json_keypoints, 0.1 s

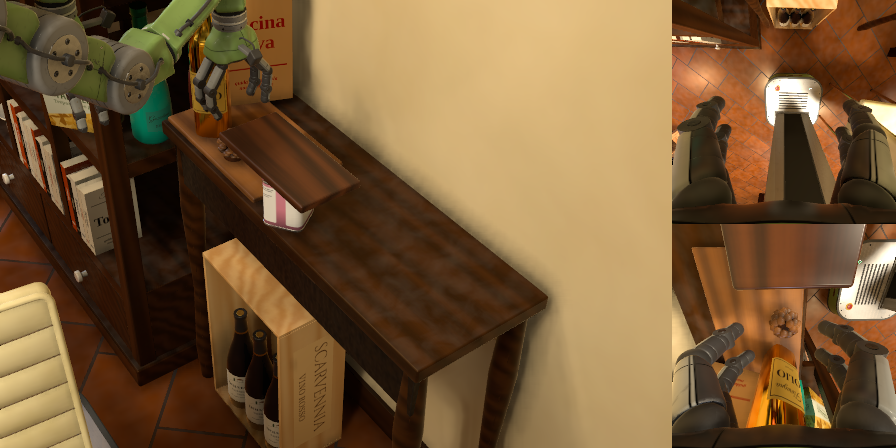R 587 42 140, -1 -3 -100, -100 -1 1, 83, tips 18 -53 147, 18 46 147, -18 46 147, -18 -45 147. L 308 79 223, 0 0 -100, 0 -100 0, 126, tips 18 74 147, 18 -74 147, -18 -74 147, -18 74 147. Camera -120 -1194 1057, 46 60 -65, 81 -59 3
{"right": {"points": [588.6, 45.7, 259.7, 638.6, 42.6, 139.2, 536.1, 41.1, 140.3], "thumb": [18.4, -52.6, 147.0], "index": [18.4, 46.0, 146.9], "middle": [-18.4, 46.1, 146.8], "ring": [-18.4, -45.2, 146.7]}, "left": {"points": [308.5, 79.0, 342.6, 308.4, 6.1, 222.5, 308.3, 152.2, 222.6], "thumb": [18.4, 74.0, 146.6], "index": [18.4, -74.1, 146.5], "middle": [-18.4, -74.1, 146.5], "ring": [-18.4, 74.1, 146.5]}}

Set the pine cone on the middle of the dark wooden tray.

{"right": {"points": [588.6, 51.2, 223.8, 634.6, 51.2, 103.6, 541.6, 50.6, 104.0], "thumb": [18.4, -44.6, 147.0], "index": [18.4, 42.0, 146.9], "middle": [-18.4, 41.1, 146.8], "ring": [-18.4, -41.2, 146.7]}, "left": {"points": [308.6, 78.6, 342.6, 308.5, 5.6, 222.5, 308.4, 151.7, 222.6]}}
